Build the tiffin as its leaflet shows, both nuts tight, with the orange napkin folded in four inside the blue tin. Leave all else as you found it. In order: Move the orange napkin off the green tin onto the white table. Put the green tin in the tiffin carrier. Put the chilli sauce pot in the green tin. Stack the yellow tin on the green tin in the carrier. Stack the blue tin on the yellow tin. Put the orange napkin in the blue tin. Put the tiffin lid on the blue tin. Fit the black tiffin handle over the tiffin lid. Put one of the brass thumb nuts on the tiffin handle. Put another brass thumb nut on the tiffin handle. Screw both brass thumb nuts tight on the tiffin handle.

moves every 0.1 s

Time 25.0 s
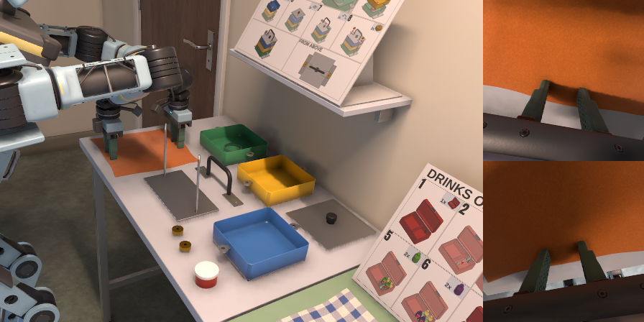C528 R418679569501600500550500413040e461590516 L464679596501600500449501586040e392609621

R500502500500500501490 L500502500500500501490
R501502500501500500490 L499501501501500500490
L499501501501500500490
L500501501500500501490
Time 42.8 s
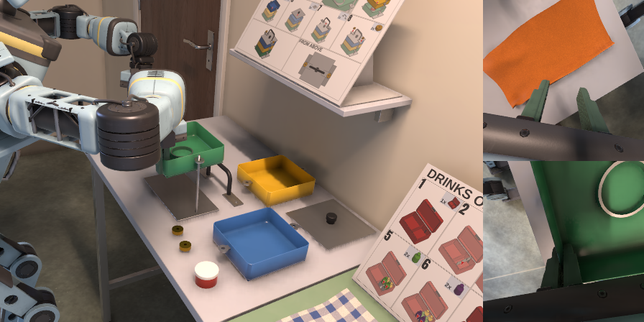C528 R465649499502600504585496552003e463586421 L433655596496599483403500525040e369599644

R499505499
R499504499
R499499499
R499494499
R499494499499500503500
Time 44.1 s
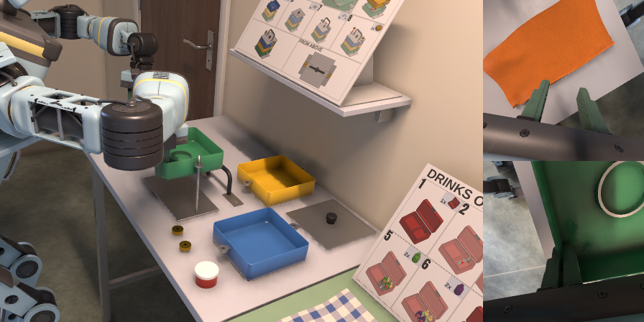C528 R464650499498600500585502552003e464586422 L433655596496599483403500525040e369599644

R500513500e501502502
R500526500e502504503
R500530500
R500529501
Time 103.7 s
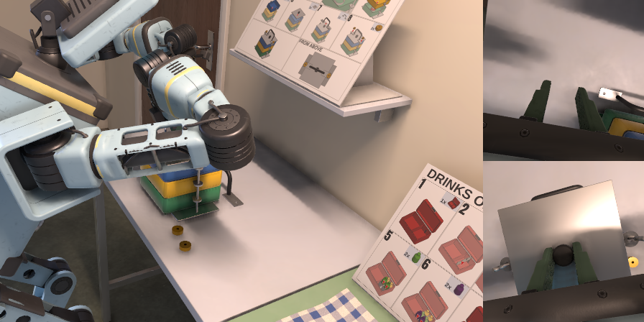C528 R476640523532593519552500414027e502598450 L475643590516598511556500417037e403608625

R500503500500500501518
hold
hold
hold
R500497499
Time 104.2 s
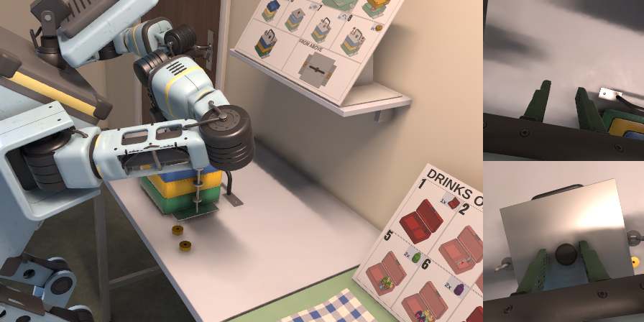C528 R476640523531593519552500414044e502598450 L475643590516598511556500417037e403608625

R500488499
R502482501499503502500
R505483502499509505500
R509487504499514508495
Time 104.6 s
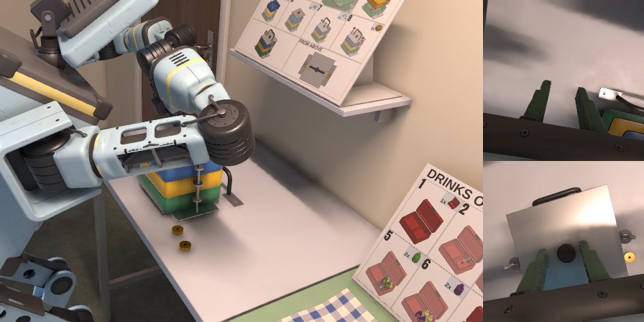C528 R476634523529594517546501411045e502595450 L475643590516598511556500417037e403608625

R512489505498517511500
R514492506499519512500e499497501
R515495508500520513500
R515498510501520513500
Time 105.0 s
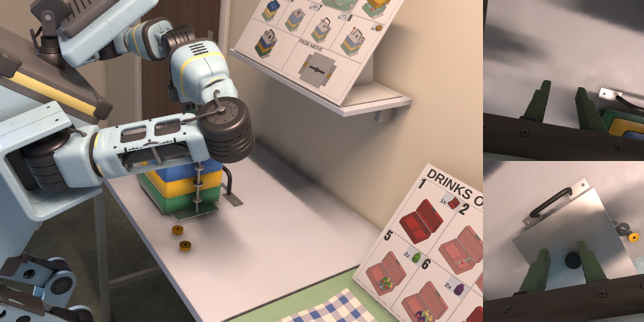C528 R482630525515598510519507402040e502595451 L475643590516598511556500417037e403608625

R514501512502519513500
R514502513503519513500
R514503514504520513500
R515503515505519512500
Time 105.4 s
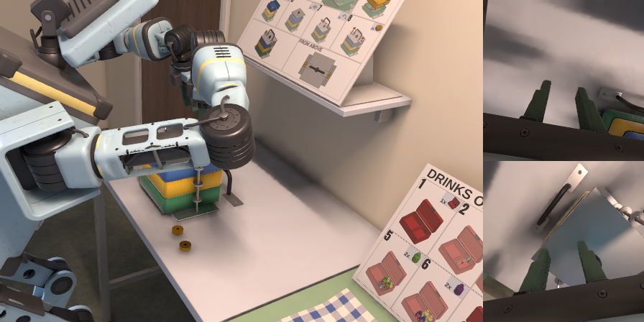C528 R489631531498599512488512402040e503599452 L475643590516598511556500417037e403608625

R515503515506519512500
R514502515507519511500
R514503515507520511500
R514503515508520511500e502509494
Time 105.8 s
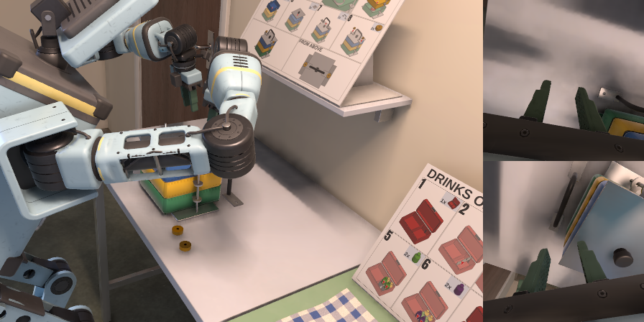C528 R495632537487596525457517411040e503603451 L475643590516598511556500417037e403608625

R513505514509519510500e502510490 Le502502499
R511507512509519509500e502509488
R509510511509519510500
R508509511509519510500
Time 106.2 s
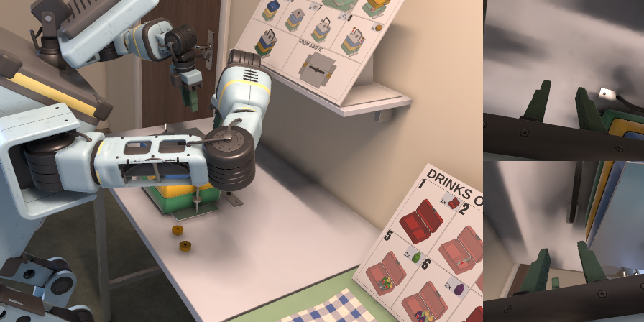C528 R501635543483589542431520431040e504608446 L475643590516598510556500417037e403609625

R507513510509518510500
R505516509507516511500
R503518507505515514500
R500520507501512516500
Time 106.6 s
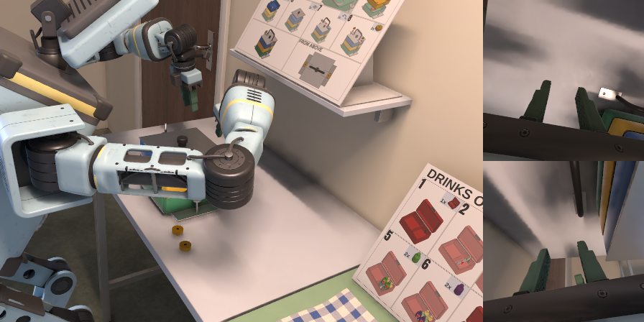C528 R503642546481581556413512453040e504615442 L475643590516598511556500417037e403609625

R499522506497507518500
R497522505494502519500
R496522503490498518500
R496519502487495516500
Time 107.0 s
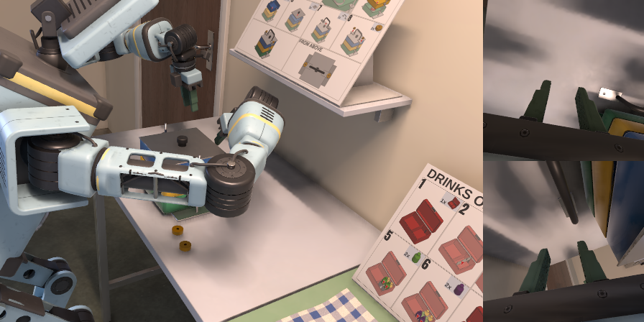C528 R502651548462577551411484458040e504622447 L475643590516598511556500417037e403609625

R495517500484492515500
R494513498482490512500
R493510496480489510500
R493506495479488507500e491490543
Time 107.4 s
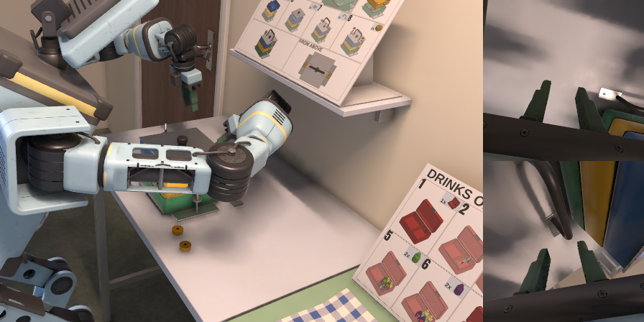C528 R500657548440577524423455454040e504623464 L475643590516598511556500417037e403609625

R494503494479488505500
R496500495480489504500
R497500495482490504500
R498498497488493502500
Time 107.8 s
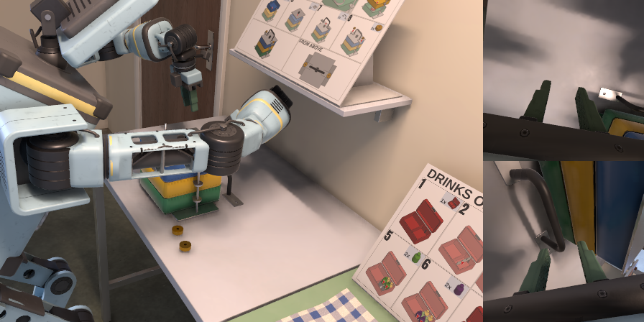C528 R498658546432573491436436459040e499619483 L475643590516598511556500417037e403608625

R499499498495497500500
R500500499499499500500
hold
hold
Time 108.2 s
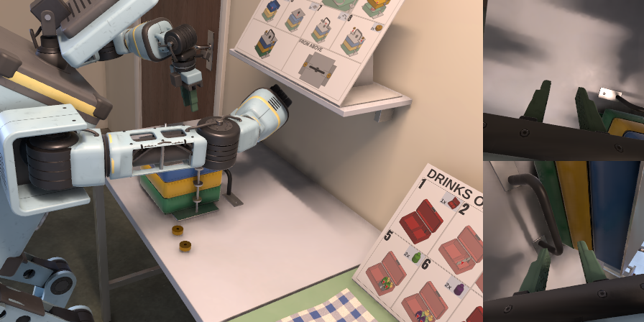C528 R497657545432572486437433460040e497619486 L475643590516598511556500417037e403608625

R498504500499500500500
R496509498
R495511498499501500500
R495510497
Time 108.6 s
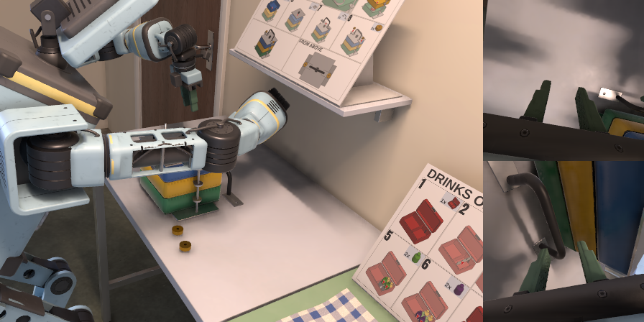C528 R496660545432572485437433461040e498621485 L475643590516598511556500417037e403608625

R495510497
R496509497500500500460
R497505498
hold
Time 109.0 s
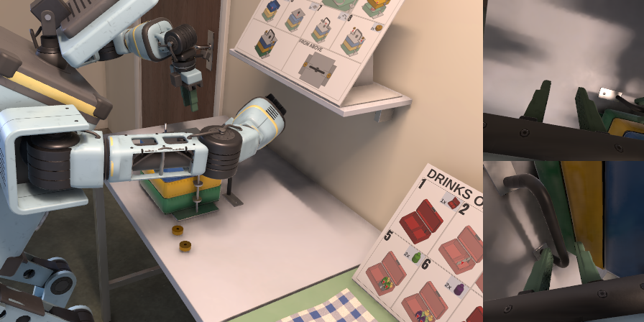C528 R494664544432572485437433461025e498623482 L475643590516598511556500417037e403608625

hold
hold
hold
R501499500
R506494500501500500500
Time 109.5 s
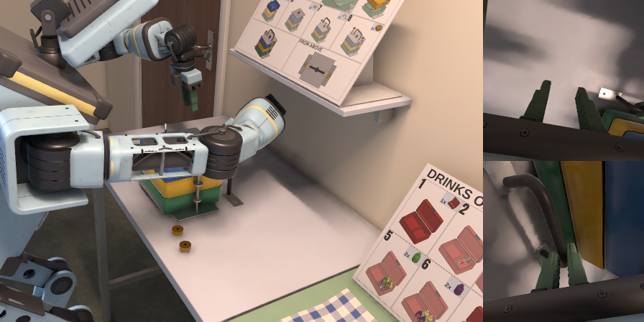C528 R494664544432572485437433461012e498623482 L475643590516598511556500417037e403608625

R511489498502500498500
R515488490504500495500
R517489481505499493500
R520493473507497490500e513488464
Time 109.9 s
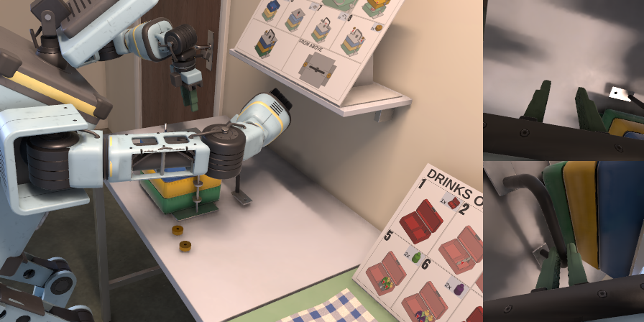C528 R500659539437577489433439458012e501619476 L475643590516598511556500417037e403608625

R521498468509496488500e513488455
R522502464510495486500
R522505464512494484500
R521504465513492484500
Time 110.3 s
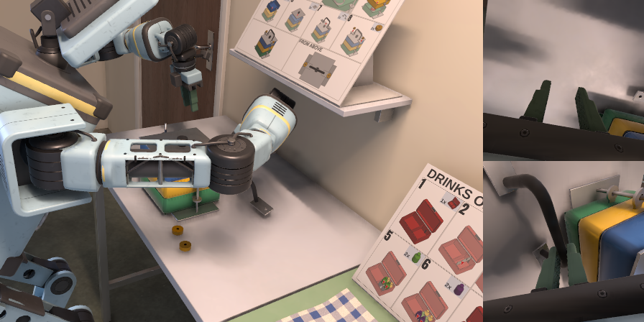C528 R509660524456590497426462445012e505616454 L475643590516598510556500417037e403608625

R520501467513490484500
R519498469512488485500
R519495470511486486500
R519493470508483487500
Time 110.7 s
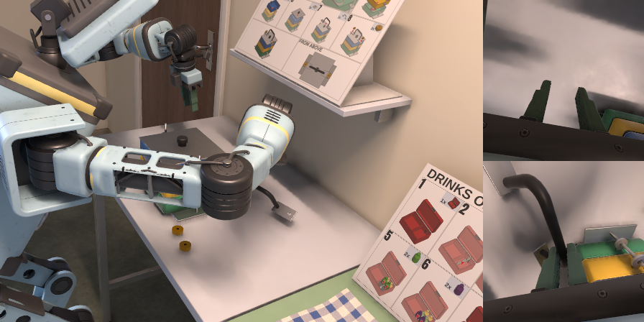C528 R516660510477597508432490427012e503616434 L475643590516598510556500417037e403608625

R517491470505481488500e493492470
R515488472502479490500
R513486473500477492500
R509485474499476494500
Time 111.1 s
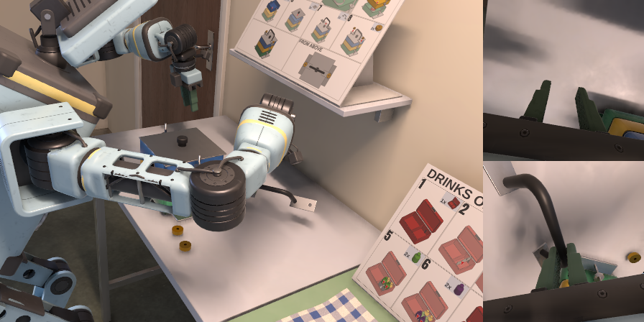C528 R522655497490599508458503409012e499613423 L475643590516598511556500417037e403608625

R507484475499476495500
R506483477499476496500
R504483478498475497500
R503483478498475497500
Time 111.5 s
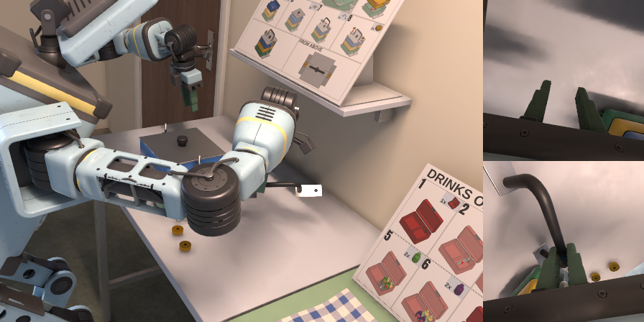C528 R525648486494600503494502400012e497611417 L475643590516598511556500417037e403608625

R503483479499475496500
R503482478499475496500
R502483479499476497500
R502486483500480498500
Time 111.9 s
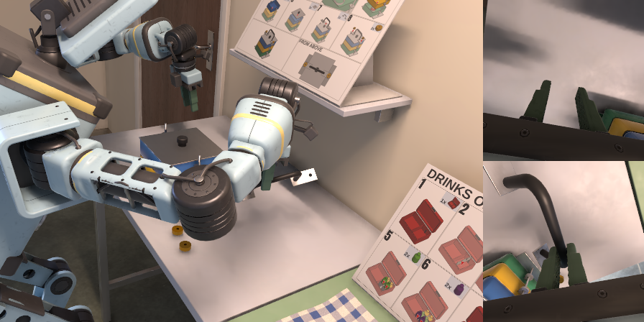C528 R525640477498600500531500405012e494610412 L475643590516598511556500417037e403608625

R502489487500485498500
R501494493500492498500
R500498498
hold
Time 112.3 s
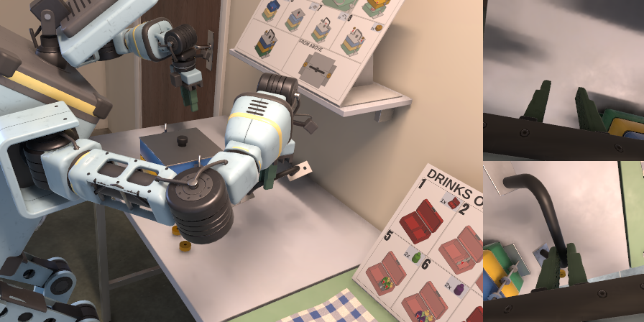C528 R526638473500600499544499410012e493609410 L475643590516598511556500417037e403608625

hold
B496500500
B484500500
B469500500
B456499501
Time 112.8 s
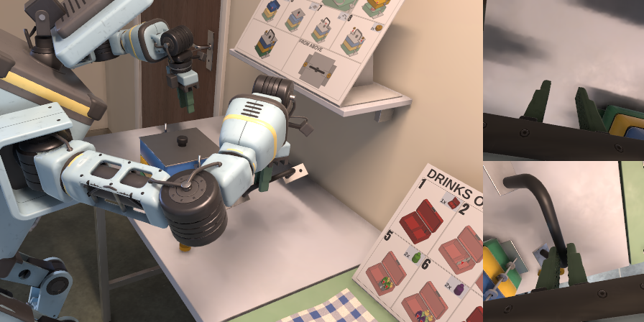C528 R521638470500600499544499410012e488609406 L470644587516598510556500417037e398608621

B448499501
B447499501
B452499500
B463499500
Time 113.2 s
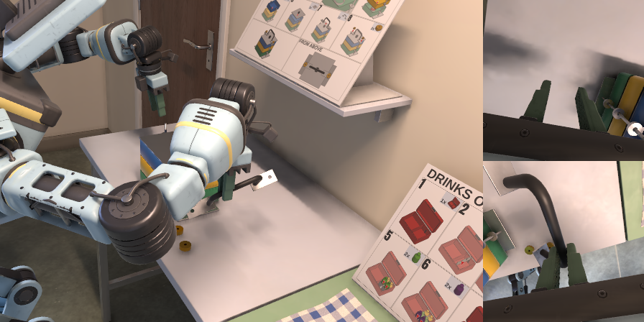C528 R501637458501600500544499410012e469609394 L450643574516598511556500417037e379608609

B478500500
hold
hold
hold
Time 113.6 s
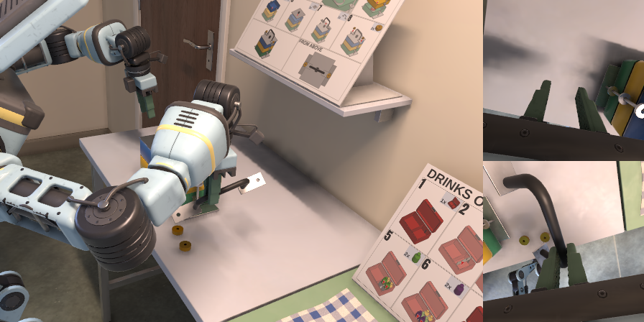C528 R497638455500600499544499410012e464609391 L446643571516598511556500417037e374608606

hold
hold
hold
hold
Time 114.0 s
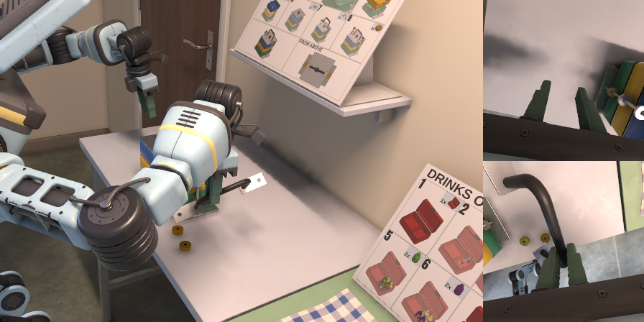C528 R497638455500600499544499410012e465609391 L446643571516598511556500417037e374608606

R500497507500493497500
R499492515499485494500
R499487525498477490500
R499484532498472488500
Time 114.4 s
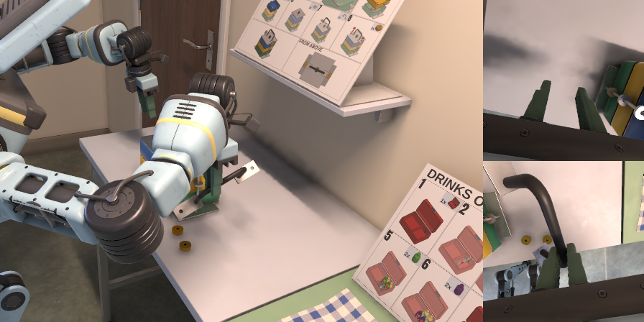C528 R497635461509600498561493421012e467608395 L446643571516598511556500417037e374608606

R499482537498469487500e507483523
R498480539497467486500e505479522
R496478540496467486500
R495478541495468486500
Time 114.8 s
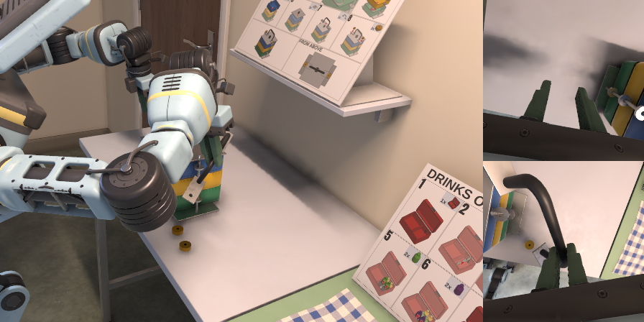C528 R497626478528596502588475460012e470601406 L446643571516598511556500417037e374608606

R495477542494469485500
R493477543493470484500
R491478545492472483500e500480535
R489482546491474482500
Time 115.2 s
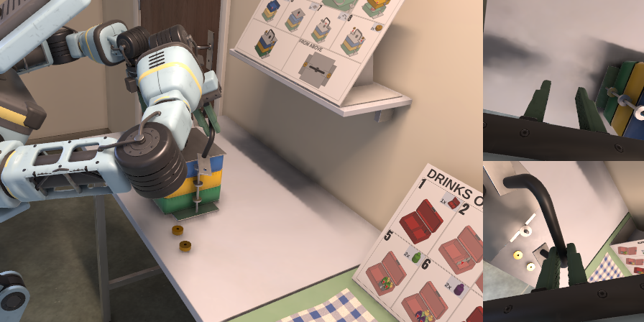C528 R495617497547588508588452505012e472594420 L446643571516598511556500417037e374608606

R487488546491478481500
R487495542492482482500
R489499532494487486500
R492500521496492490500
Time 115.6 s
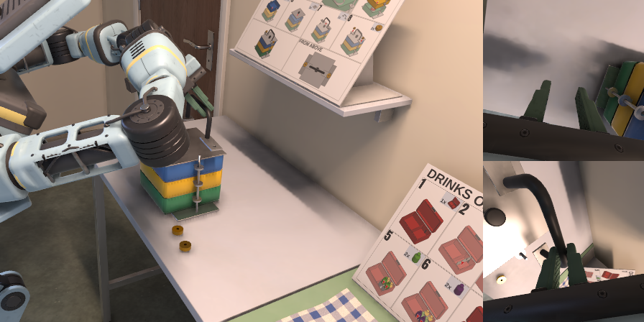C528 R491614515565575512567435536012e471590435 L446643571516598511556500417037e374608606

R496500510499496495500
R499500503
hold
hold
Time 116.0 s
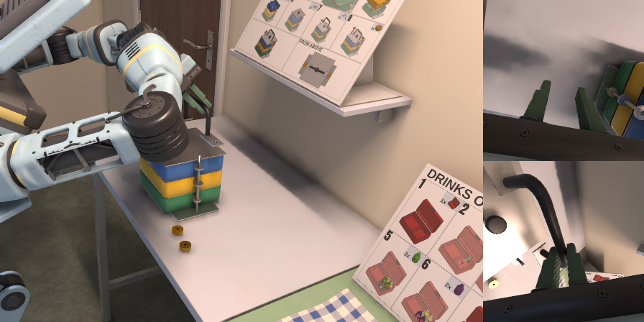C528 R490614518568572514563433539012e471589437 L446643571516598511556500417037e374608606

R493503498
R486506495499501501500
R483508494e499497500
R484508495e497492499
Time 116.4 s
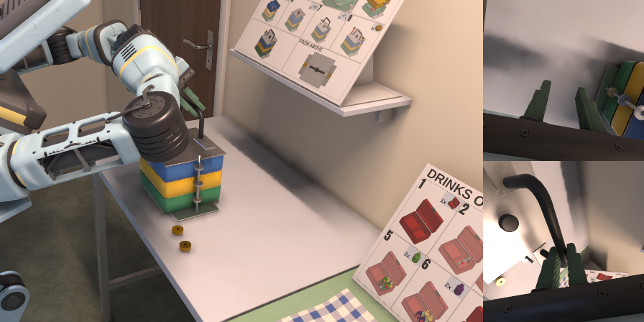C528 R485616516568572513564433539012e471589437 L446643571516598511556500417037e374608606

R489509497e497492499
R494509498e498495499
R497506499500500501500
hold
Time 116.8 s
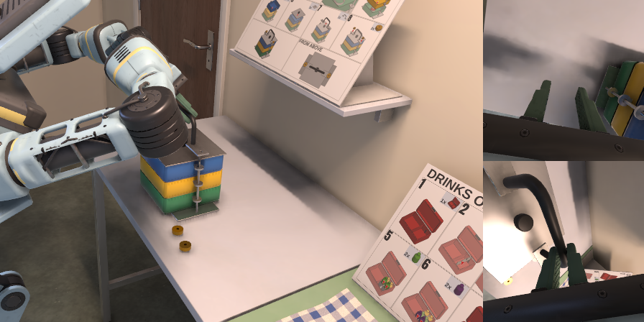C528 R481619515567573513564434539012e470587437 L446643571516598511556500417037e374608606

hold
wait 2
R500501500
R499502500500501499500
R499504499
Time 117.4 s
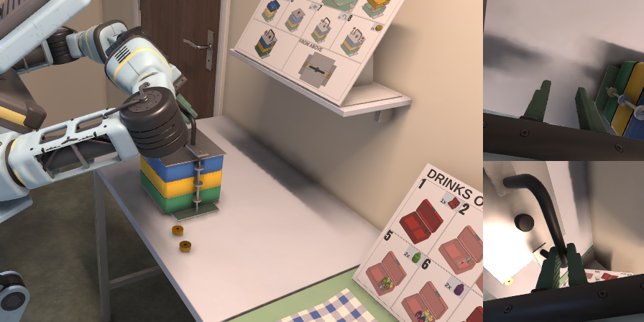C528 R481620515568573512564434538012e470587437 L446643571516598511556500417037e374608606

R500505500
R500506500
R500506500
hold
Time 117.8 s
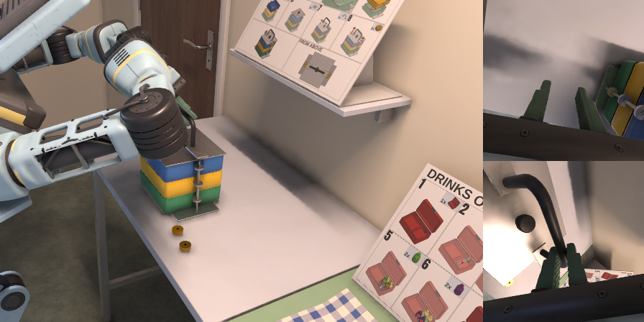C528 R481621515569572512563433538012e471588437 L446643571516598511556500417037e374608606

hold
hold
R500503500
R500500500
R500496500
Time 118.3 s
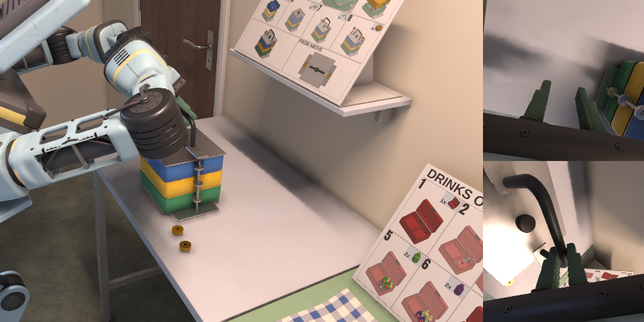C528 R481621515568572512564433538012e471588437 L446643571516598511556500417037e374608606

R500493500
hold
hold
hold
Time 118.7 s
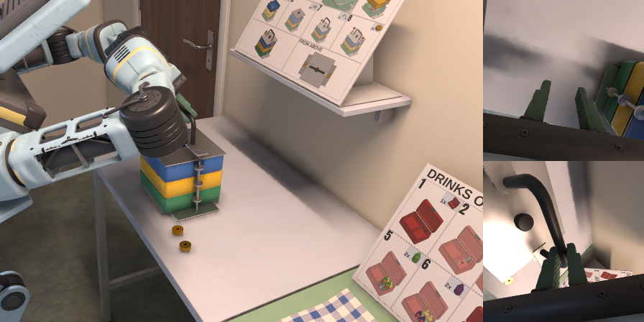C528 R481619515568572512564434538012e470587437 L446643571516598511556500417037e374608606

R500501501
R499503501
R499504501
R500505501
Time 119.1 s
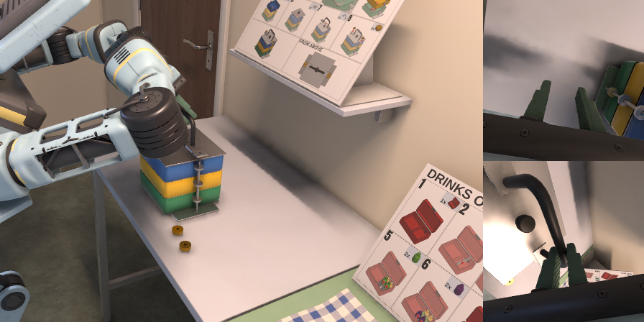C528 R481621516568572512564434538012e471587438 L446643571516598511556500417037e374608606

R500506500
R500506500
hold
hold
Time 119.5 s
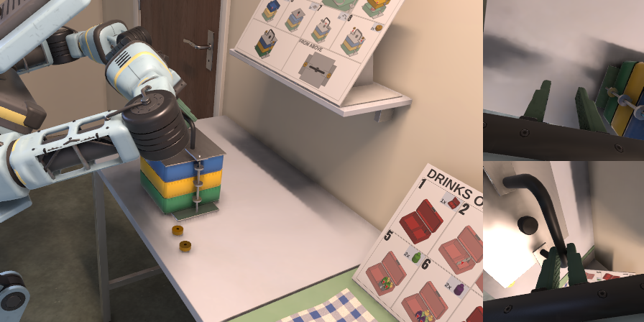C528 R481623516568572512564434538012e471589438 L446643571516598511556500417037e374608606

hold
R500503500
R500506500
R500508500
R500507500
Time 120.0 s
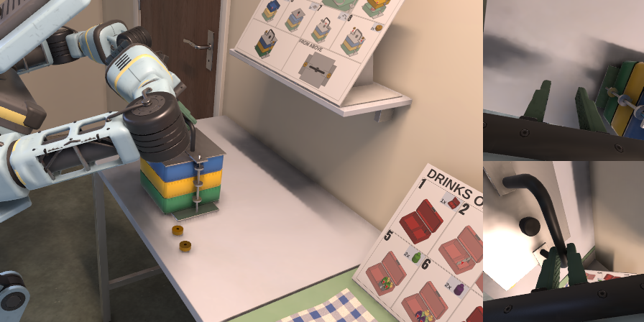C528 R481625516568572512564433538012e471590438 L446643571516598511556500417037e374608606

R499505500
R498502500
R499502499
R500501498500500501500
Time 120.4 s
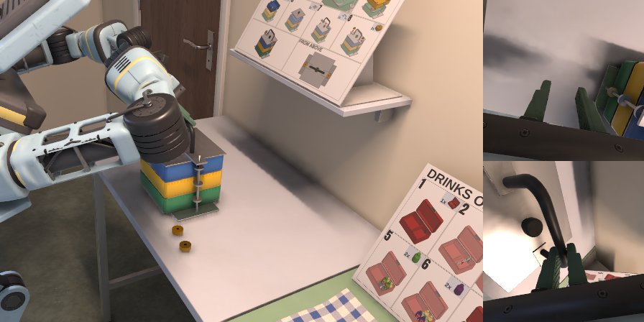C528 R481626516568572512564433538012e472590438 L446643571516598511556500417037e374608606

R502501498
R503501500
R503501502
R501501503
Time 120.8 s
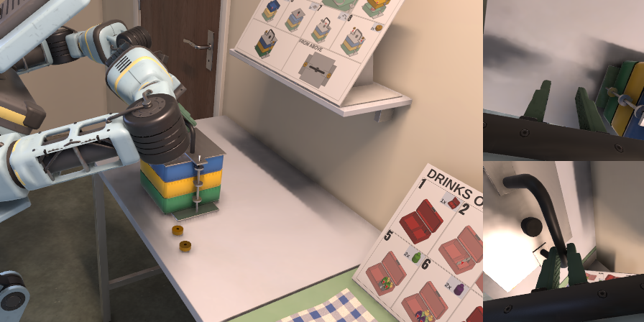C528 R481626516568573512564434538012e472590438 L446643571516598511556500417037e374608606

R500501501
R499500499
hold
hold
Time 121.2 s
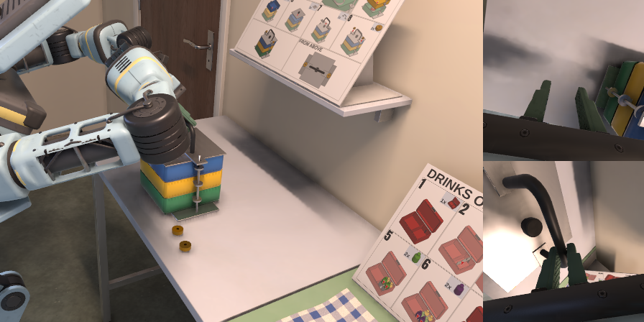C528 R481626516568572512564433538012e472590438 L446643571516598511556500417037e374608606

hold
R500500500500500500520
hold
hold
